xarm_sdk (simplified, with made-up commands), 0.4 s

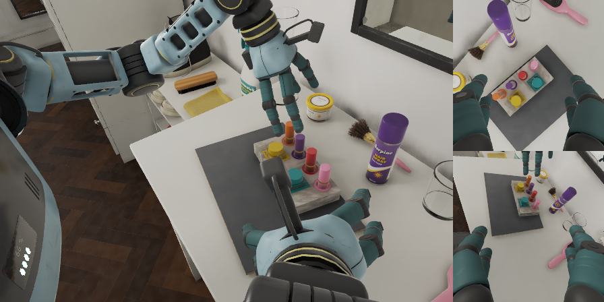R 423 -110 252, 39 64 -66, 92 -23 32, 112, tips 19 -66 131, 19 66 131, -19 66 131, -19 -66 131. L 539 147 219, 33 -27 -90, -64 -77 0, 112, tips 19 66 131, 19 -66 131, -19 -66 131, -19 66 132. Camera 305 -282 572, 16 71 -69, 95 -31 -10
right.set_servo_cartesian([423.4, -110.5, 251.9, 154.5, -42.6, 93.7])
right.set_gripper_position(850)
right.move_thumb(18.6, -65.8, 131.2)
right.move_index(18.6, 65.7, 131.2)
right.move_middle(-18.6, 65.7, 131.2)
right.move_ring(-18.6, -65.7, 131.2)
left.set_servo_cartesian([539.3, 147.2, 218.8, -179.7, -25.3, -39.9])
left.set_gripper_position(850)
left.move_thumb(18.6, 65.8, 131.1)
left.move_index(18.6, -65.6, 130.8)
left.move_middle(-18.6, -65.6, 131.4)
left.move_ring(-18.6, 65.6, 131.5)

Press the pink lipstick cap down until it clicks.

right.set_servo_cartesian([423.7, -110.6, 251.6, 154.5, -42.6, 93.8])
left.set_servo_cartesian([538.1, 149.7, 220.3, -179.9, -24.9, -39.9])
left.move_thumb(18.6, 66.4, 131.1)
left.move_index(18.6, -66.2, 130.7)
left.move_middle(-18.6, -66.0, 131.3)
left.move_ring(-18.6, 66.0, 131.4)
